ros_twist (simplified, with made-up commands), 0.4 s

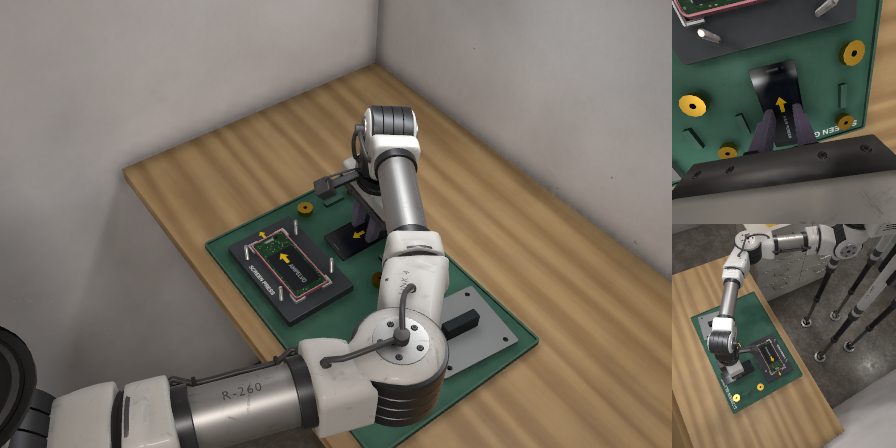R 751 305 25, -3 17 -99, -19 97 17, 25. Base. Camera 399 -345 819, 29 62 -73, 91 -41 1

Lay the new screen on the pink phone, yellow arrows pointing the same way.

twist: {linear: {x: -0.006, y: 0.037, z: 0.008}, angular: {x: 0.00, y: 0.00, z: 0.00}}
gripper: {position: 0.026}
cmd_vel: {linear: {x: 0.000, y: 0.000}, angular: {z: 0.000}}
